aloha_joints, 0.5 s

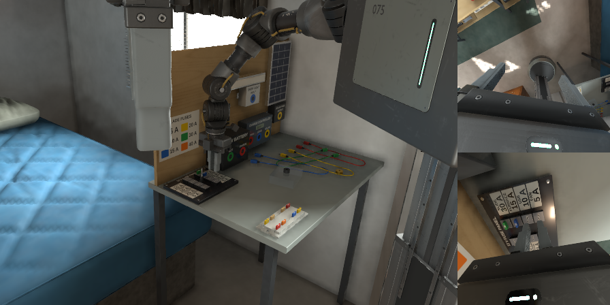R joints 57 79 -111 85 -36 -2 60, 288 -635 875, 0 0 -100, -60 80 0, 16. L joints 137 23 -133 84 -74 44 141, 564 290 1370, 0 0 -100, 0 -100 0, 110. Torso joints 927. Base. Camera 581 582 1453, -25 -89 -38, -97 25 5
[2.388, 0.401, -2.330, 1.471, -1.296, 0.769, 2.456, 1.00, 0.994, 1.379, -1.934, 1.482, -0.636, -0.036, 1.041, 0.14, 0.927, 0.000, 0.000, 0.000]

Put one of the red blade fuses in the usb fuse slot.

[2.389, 0.403, -2.329, 1.474, -1.295, 0.767, 2.457, 1.00, 0.854, 1.468, -1.967, 1.896, -0.493, -0.357, 1.162, 0.14, 0.927, 0.000, 0.000, 0.000]
